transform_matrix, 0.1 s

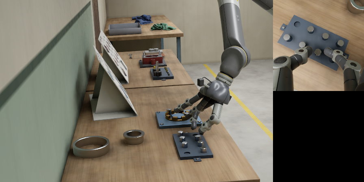R 483 446 65, 48 31 -82, 57 -82 2, 26, tips 0 -26 176, 30 125 157, 0 24 178, -30 124 157. Base. Camera 433 1893 612, 18 -95 -27, -98 -17 -6
matrix: 0.667 0.572 0.478 0.483 0.479 -0.820 0.313 0.446 0.571 0.020 -0.820 0.065; gripper: 0.026; thumb: 0.000 -0.026 0.176; index: 0.030 0.125 0.157; middle: 0.000 0.024 0.178; ring: -0.030 0.124 0.157
base: 0.000 0.000 0.000

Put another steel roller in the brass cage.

matrix: 0.665 0.571 0.481 0.483 0.475 -0.821 0.318 0.445 0.576 0.017 -0.817 0.061; index: 0.030 0.124 0.157; middle: 0.000 0.023 0.178; ring: -0.030 0.125 0.157
